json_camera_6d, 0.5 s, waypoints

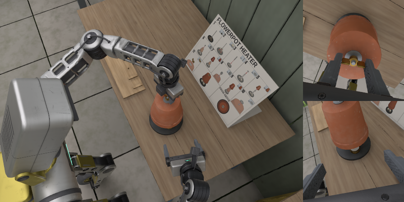R 108 164 898, -12 -47 87, 99 -16 5, 104. L 62 -17 951, 3 44 90, 62 70 -36, 39. Base. Camera 1079, -3 -44 -90
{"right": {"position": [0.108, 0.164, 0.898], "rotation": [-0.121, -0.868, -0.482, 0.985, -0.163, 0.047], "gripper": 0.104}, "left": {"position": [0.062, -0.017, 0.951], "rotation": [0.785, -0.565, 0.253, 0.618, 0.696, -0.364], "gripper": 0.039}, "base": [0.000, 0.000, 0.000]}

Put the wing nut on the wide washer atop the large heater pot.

{"right": {"position": [0.108, 0.164, 0.898], "rotation": [-0.116, -0.866, -0.486, 0.988, -0.153, 0.037], "gripper": 0.104}, "left": {"position": [0.062, -0.015, 0.951], "rotation": [0.987, 0.130, -0.096, -0.159, 0.888, -0.431], "gripper": 0.050}, "base": [0.000, 0.000, 0.000]}
